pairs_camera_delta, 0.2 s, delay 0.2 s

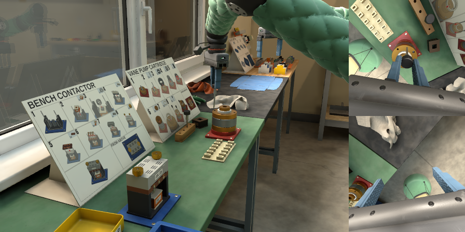R 440 -289 1543, 1 96 29, 87 -15 47, 110. L 156 -120 1261, 1 95 30, -31 -28 91, 24. Camera 474, -1 -95 -30

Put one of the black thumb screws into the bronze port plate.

R: position x=+0 y=+0 z=+0 rotation rx=+0.0 ry=+0.0 rz=-0.1 | L: position x=+18 y=+10 z=-6 rotation rx=-0.3 ry=-24.3 rz=-7.6 grip=-24
